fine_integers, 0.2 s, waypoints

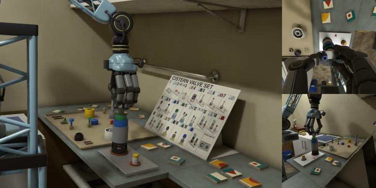R 180 -463 205, -10 -2 -99, -98 -14 10, 50, tips 0 -31 175, 30 20 176, 0 42 178, -30 21 176. Base. Camera -818 -86 447, 89 -41 -19, -40 -91 6
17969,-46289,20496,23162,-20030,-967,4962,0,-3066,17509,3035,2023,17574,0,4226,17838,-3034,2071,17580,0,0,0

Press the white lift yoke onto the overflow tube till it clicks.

18029,-46227,19567,23175,-20048,-983,3446,0,-1103,16926,3034,1923,17574,0,1892,17541,-3034,1917,17583,-4,-5,2
